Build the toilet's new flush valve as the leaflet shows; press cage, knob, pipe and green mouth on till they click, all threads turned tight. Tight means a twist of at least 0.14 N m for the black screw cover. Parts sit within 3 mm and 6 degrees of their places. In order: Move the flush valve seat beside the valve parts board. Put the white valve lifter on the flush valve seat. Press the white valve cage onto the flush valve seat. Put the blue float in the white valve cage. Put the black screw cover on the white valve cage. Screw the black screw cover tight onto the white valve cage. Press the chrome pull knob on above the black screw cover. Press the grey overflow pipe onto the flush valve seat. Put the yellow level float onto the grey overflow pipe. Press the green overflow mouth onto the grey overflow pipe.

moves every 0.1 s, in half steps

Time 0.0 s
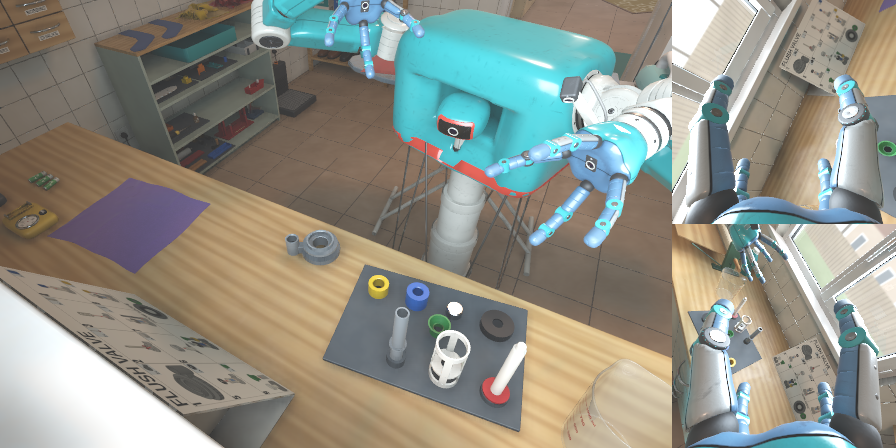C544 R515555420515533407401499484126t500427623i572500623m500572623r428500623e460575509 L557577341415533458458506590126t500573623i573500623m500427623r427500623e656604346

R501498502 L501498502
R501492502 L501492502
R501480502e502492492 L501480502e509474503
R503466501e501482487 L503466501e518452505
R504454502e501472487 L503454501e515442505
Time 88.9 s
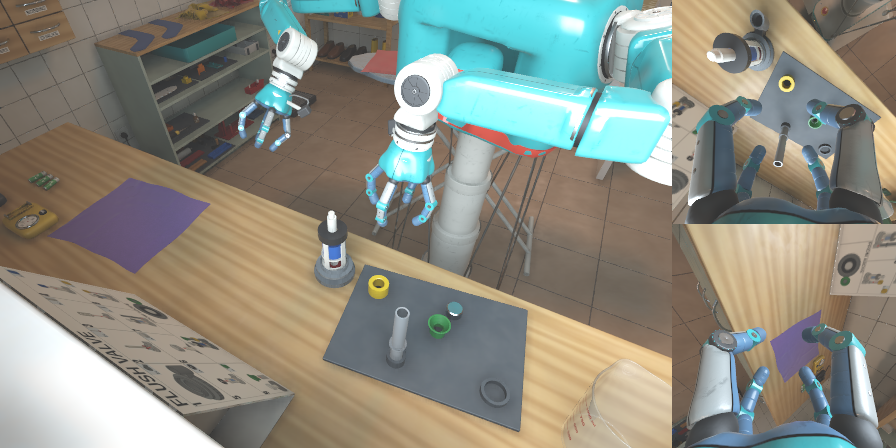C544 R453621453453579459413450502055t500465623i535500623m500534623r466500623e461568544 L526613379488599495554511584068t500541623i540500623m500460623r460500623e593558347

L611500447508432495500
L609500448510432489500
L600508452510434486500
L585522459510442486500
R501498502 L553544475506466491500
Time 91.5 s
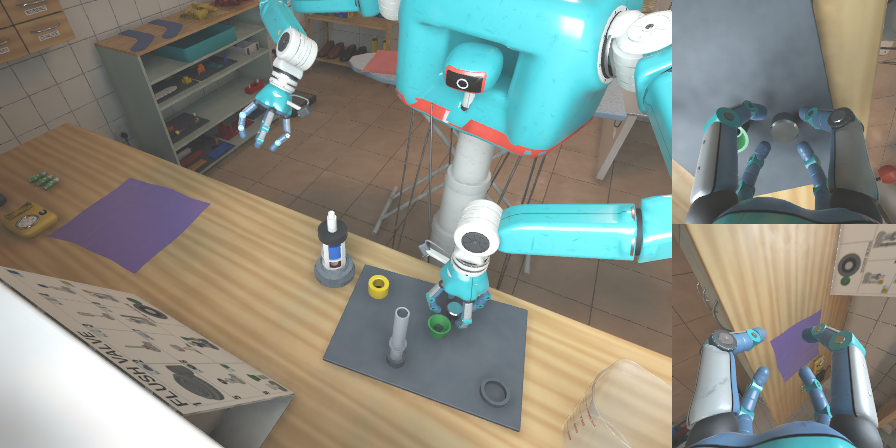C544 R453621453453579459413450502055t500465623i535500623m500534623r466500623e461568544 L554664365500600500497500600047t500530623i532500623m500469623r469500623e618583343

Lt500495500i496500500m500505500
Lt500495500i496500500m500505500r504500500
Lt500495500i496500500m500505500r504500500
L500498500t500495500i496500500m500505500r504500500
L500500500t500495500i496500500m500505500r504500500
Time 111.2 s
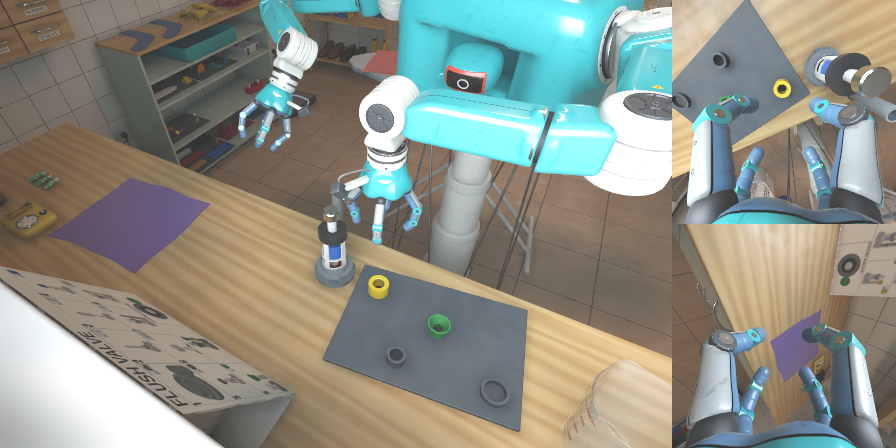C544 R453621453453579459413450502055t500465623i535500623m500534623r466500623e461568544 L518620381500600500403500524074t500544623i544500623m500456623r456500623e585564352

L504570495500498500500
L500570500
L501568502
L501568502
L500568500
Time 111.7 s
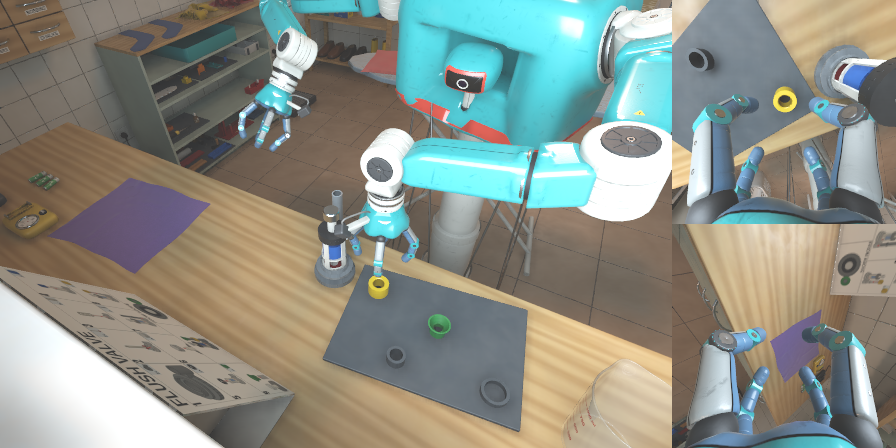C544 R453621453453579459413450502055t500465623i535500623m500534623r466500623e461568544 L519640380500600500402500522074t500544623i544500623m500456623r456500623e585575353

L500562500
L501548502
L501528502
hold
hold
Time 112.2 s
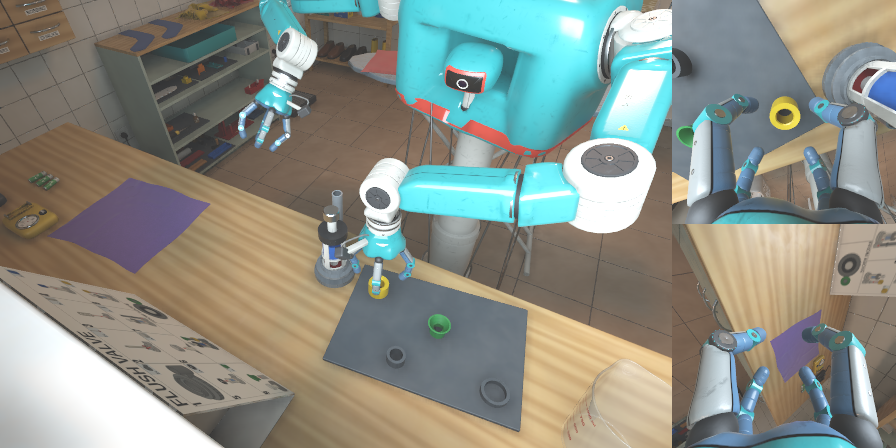C544 R453621453453579459413450502055t500465623i535500623m500534623r466500623e461568544 L518653380500600500402500522074t500544623i544500623m500456623r456500623e584581355

hold
hold
L501516502t500496500i496500500m500504500r504500500
L502536503t500495500i495500500m500505500r505500500
L502542503t500495500m500505500r505500500
L501534502t500495500i495500500m500505500r505500500
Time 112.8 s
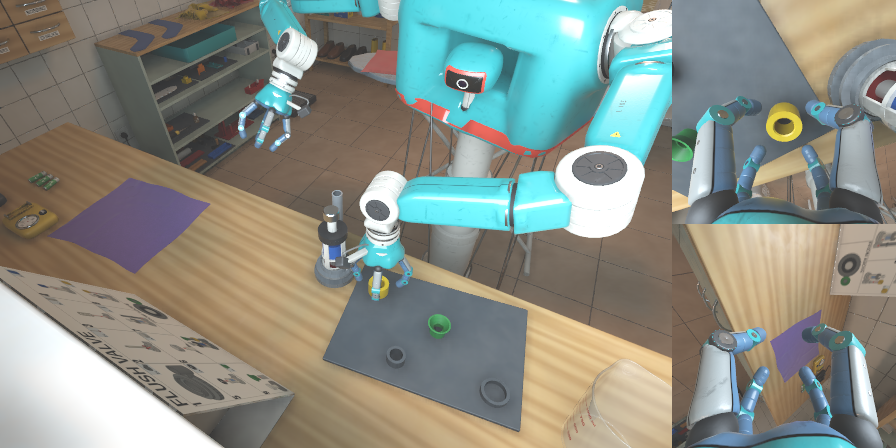C544 R453621453453579459413450502055t500465623i535500623m500534623r466500623e461568544 L518661380500600500402500522065t500539623i540500623m500461623r461500623e584585356

L501518502t500495500i495500500m500505500r505500500
Lt500495500i495500500m500505500r505500500
Lt500495500i495500500m500505500r505500500
Lt500495500i495500500m500505500r505500500
Lt500495500i495500500m500505500r505500500
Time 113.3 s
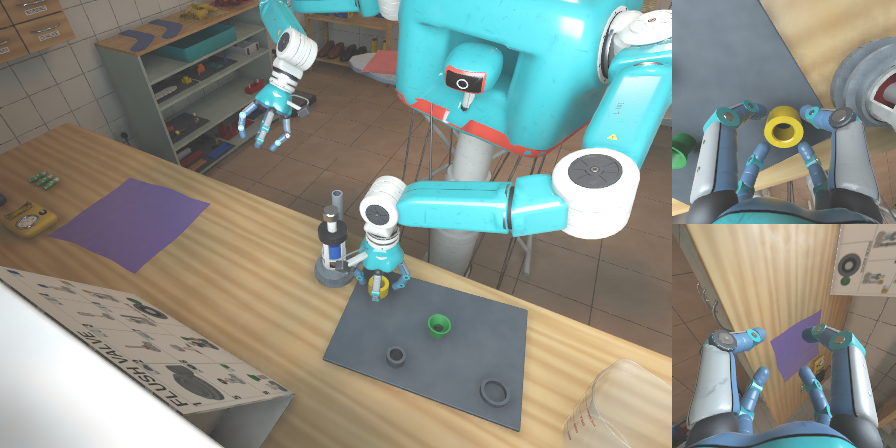C544 R453621453453579459413450502055t500465623i535500623m500534623r466500623e461568544 L518662380500600500402500522050t500531623i533500623m500468623r468500623e584586357

Lt500495500i496500500m500505500r505500500
L503498501t500495500i496500500m500505500r505500500
Lt500495500i496500500m500505500r505500500
L501500502t500495500i496500500m500505500r505500500
Lt500495500i496500500m500505500r505500500
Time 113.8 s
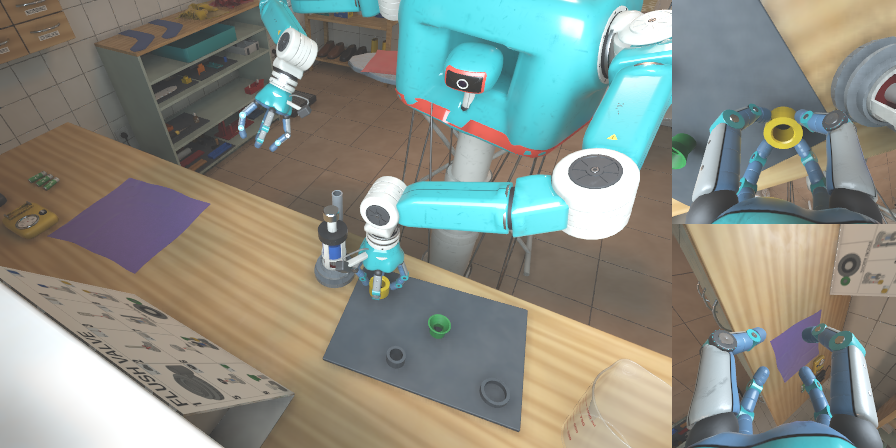C544 R453621453453579459413450502055t500465623i535500623m500534623r466500623e461568544 L518663380500600500402500522038t500524624i527500623m500473624r474500623e584586357

L501500502t500500499i496500501m500500499r506500500
Lt500498499i499500500m500502499r502500499
Lt500494498i494500498m500508497r507500497
Lt500490497i489500495m500514496r512500495
L502500499t500488496i485500494m500517494r516500494
hold
Lr516500494
Lr515500494
L501494502
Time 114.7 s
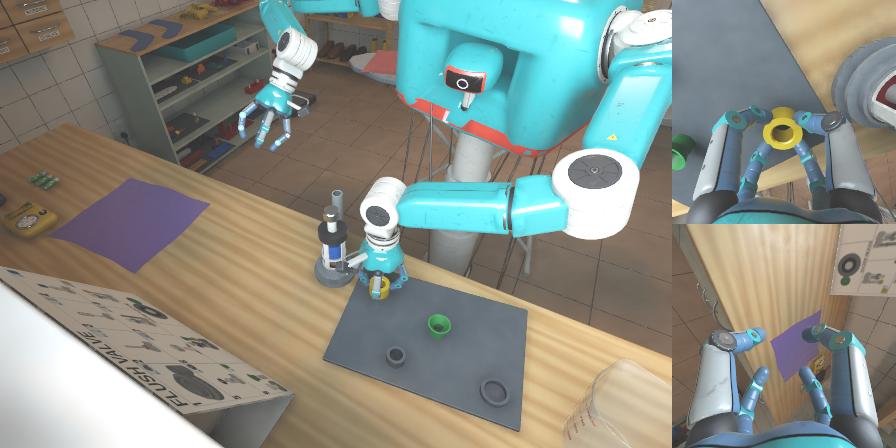C544 R453621453453579459413450502055t500465623i535500623m500534623r466500623e461568544 L518663380500600500402500522035t500523623i525500623m500474623r476500623e584586357

L501472502
L501442502
L501416502
L501400504
L497394509
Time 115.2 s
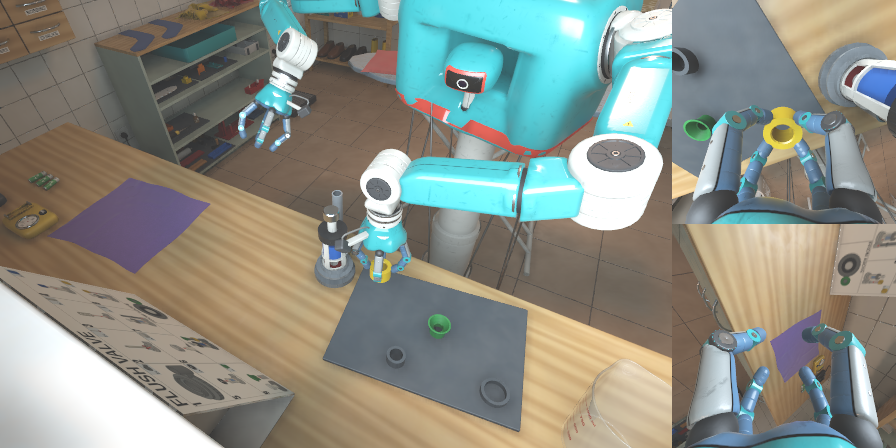C544 R453621453453579459413450502055t500465623i535500623m500534623r466500623e461568544 L518646380499600500402500522035t500523623i525500623m500474623r476500623e585578353

L494394513502502499500
L488394522502512499500
L479398537500528500500
L462418563500546500500
L448442582499558498500
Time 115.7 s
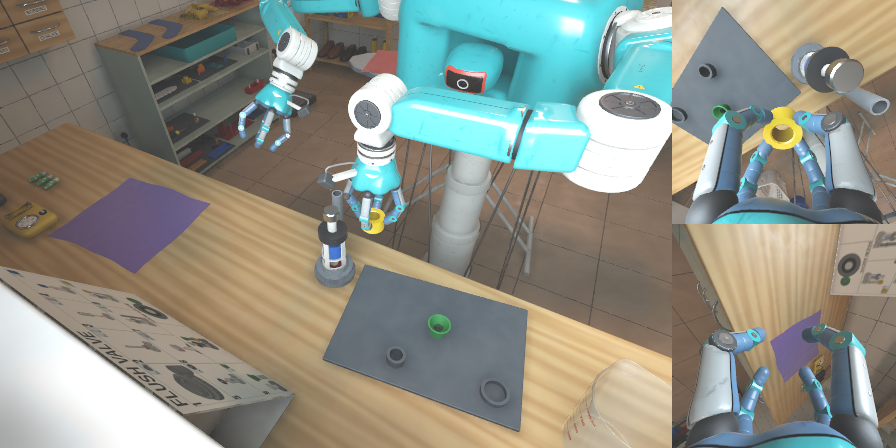C544 R453621453453579459414450502055t500465623i535500623m500534623r466500623e461568544 L513620389499600500409499541035t500523623i525500623m500474623r476500623e578564356

L441458593499564498500
L440464591500562500500
L452472577500550500500
L467480555498536501500
L482490528499520503500
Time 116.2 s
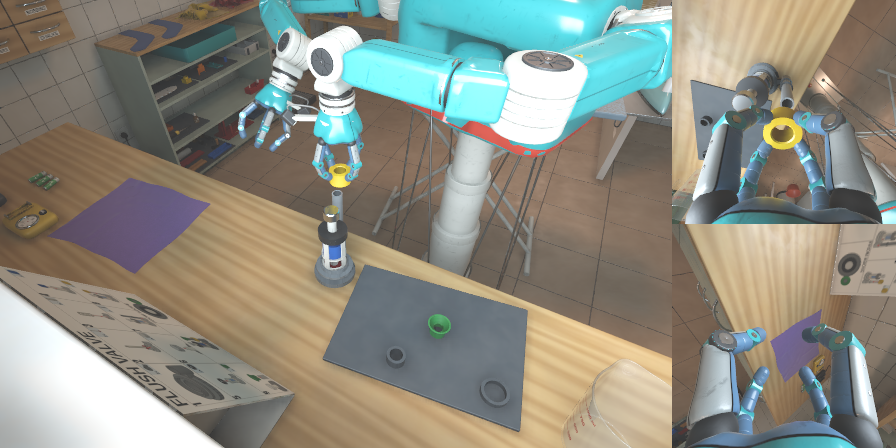C544 R453621453453579459413450502055t500465623i535500623m500534623r466500623e461568544 L499612410500600500440501580035t500523623i525500623m500474623r476500623e562559374

L497496509501506502500
hold
hold
L500518500
L500538500
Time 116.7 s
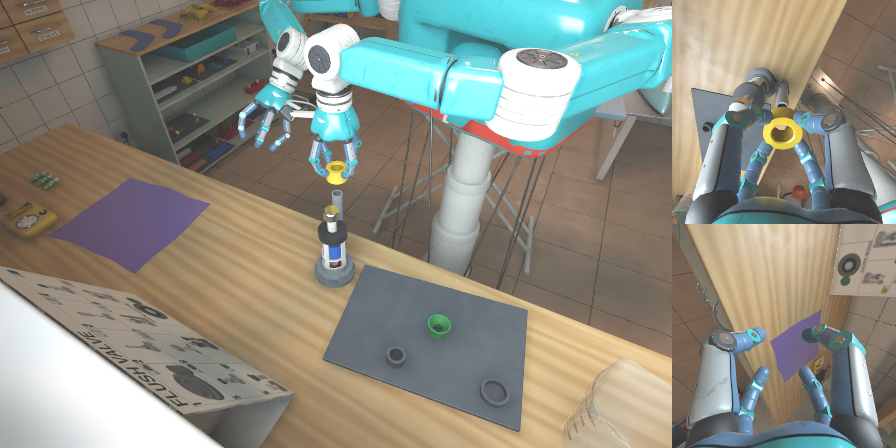C544 R453621453453579459413450502055t500465623i535500623m500534623r466500623e461568544 L498613411500600500442500581035t500523623i525500623m500474623r476500623e561560375

L502538499
L502528499
L501520502
L501516502
L500514500
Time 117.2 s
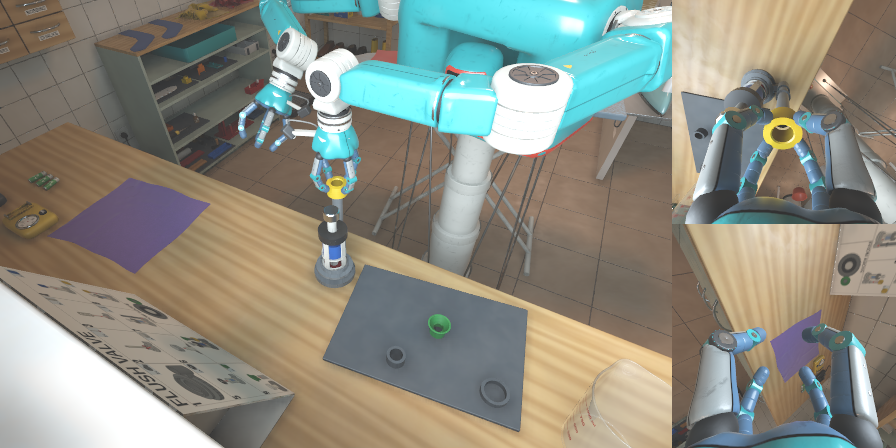C544 R453621453453579459413450502055t500465623i535500623m500534623r466500623e461568544 L498622411500600500442500581035t500523623i525500623m500474623r476500623e561564375

L502514499
L503508501
hold
hold
L501516502
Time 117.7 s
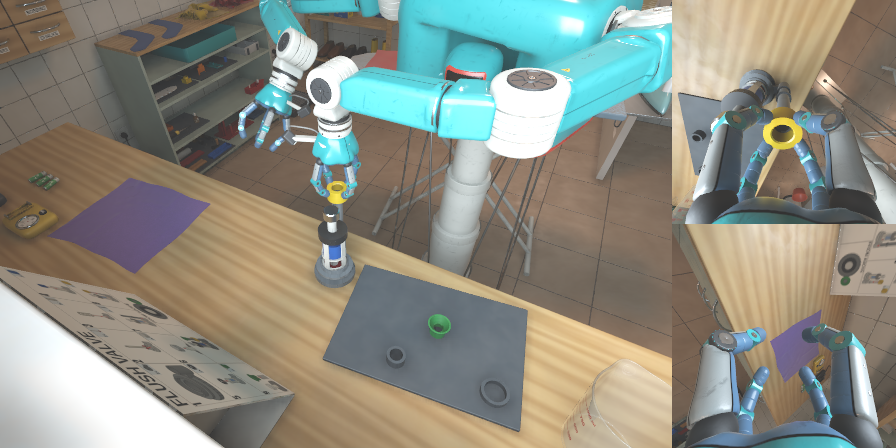C544 R453621453453579459413450502055t500465623i535500623m500534623r466500623e461568544 L498624411500600500442500581035t500523623i525500623m500474623r476500623e561566375

L501538502
L501548502
L500550500
L500548500
L503544501
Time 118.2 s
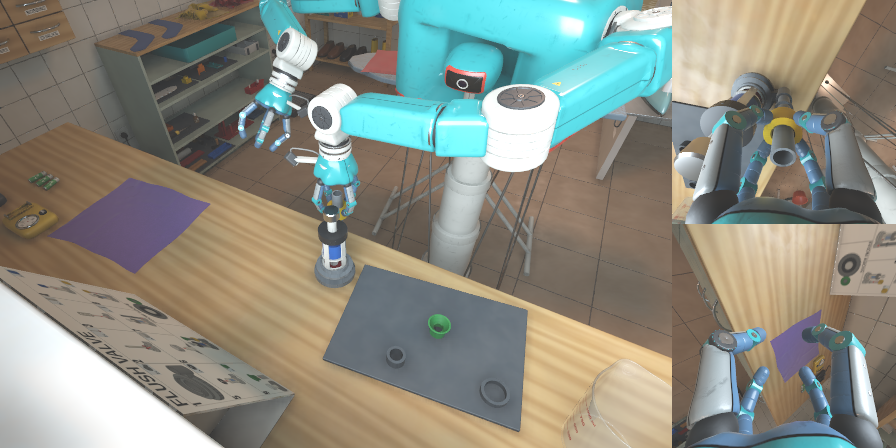C544 R453621453453579459413450502055t500465623i535500623m500534623r466500623e461568544 L498637411500600500442500581035t500523623i525500623m500474623r476500623e561573376

L503532501
L501522502
L501518502
L501514502
L500506500
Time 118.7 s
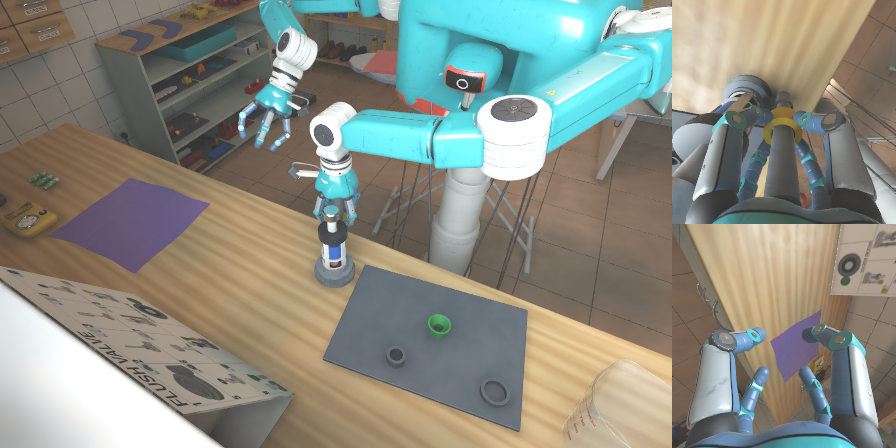C544 R453621453453579459413450502055t500465623i535500623m500534623r466500623e461568544 L498644411500600500442500581035t500523623i525500623m500474623r476500623e561576377

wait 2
Lt500491497i489500496m500512497r511500496
L503498501t500497499i496500499m500504499r504500499
Lt500501500i501500500m500499500r499500500
L501496502t500502500i502500500m500498500r498500500
Lt500503500i503500500m500497500r497500500
L501490502t500504500i504500500m500496500r496500500
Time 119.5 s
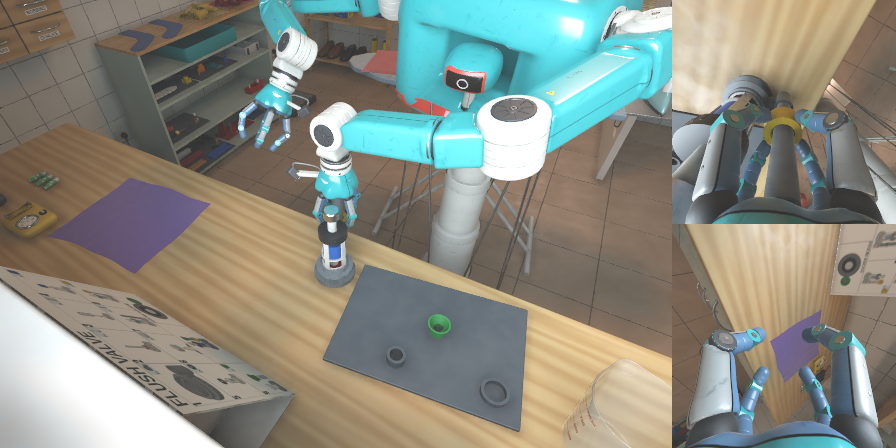C544 R453621453453579459413450502055t500465623i535500623m500534623r466500623e461568544 L498644411500600500442500581041t500526624i528500623m500471623r473500623e561576377

L501468502t500513500i512500500m500489500r489500500
L503442501t500517500i516500500m500484500r484500500
L503410501i512500500m500488500
L504386499i507500500e501448490
L514382489499500503500
